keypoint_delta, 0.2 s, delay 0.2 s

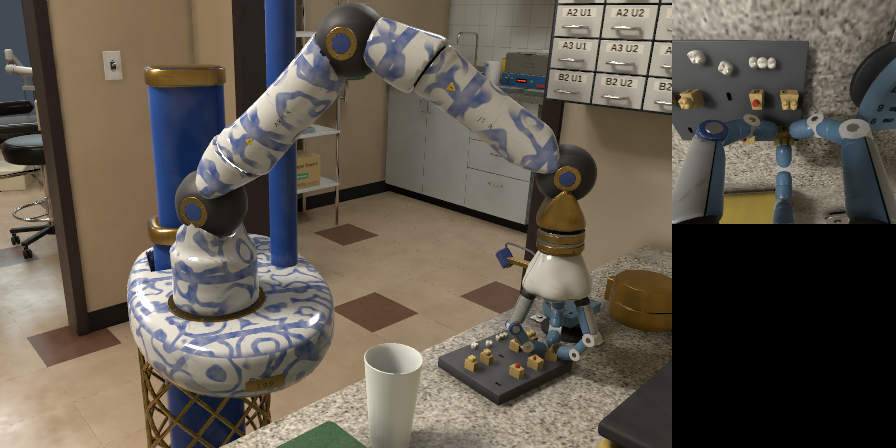R 304 439 745, 4 100 -6, 100 -4 9, 18, tips 0 -17 132, 15 7 132, -15 9 133. Base. Camera 463, 0 32 95, 100 -1 0

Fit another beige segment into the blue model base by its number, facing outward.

R500493500515500501486501499t500500499i497501499m505497498
